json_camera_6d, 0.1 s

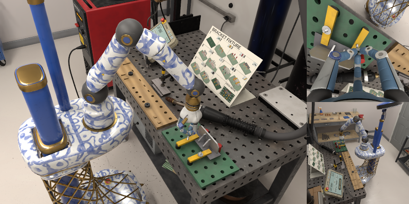R 156 130 1247, -2 74 67, -46 -61 65, 9, tips 0 -10 146, 12 6 146, -12 6 146. Base. Camera 1031, 0 -75 -66
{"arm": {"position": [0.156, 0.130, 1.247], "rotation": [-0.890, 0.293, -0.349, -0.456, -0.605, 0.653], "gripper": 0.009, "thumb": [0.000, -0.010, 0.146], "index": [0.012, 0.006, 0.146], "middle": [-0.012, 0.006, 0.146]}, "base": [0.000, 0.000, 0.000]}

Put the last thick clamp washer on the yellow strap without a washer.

{"arm": {"position": [0.158, 0.139, 1.253], "rotation": [-0.890, 0.295, -0.348, -0.456, -0.600, 0.657], "gripper": 0.000, "thumb": [0.000, -0.003, 0.142], "index": [0.001, 0.001, 0.140], "middle": [-0.002, 0.001, 0.140]}, "base": [0.000, 0.000, 0.000]}
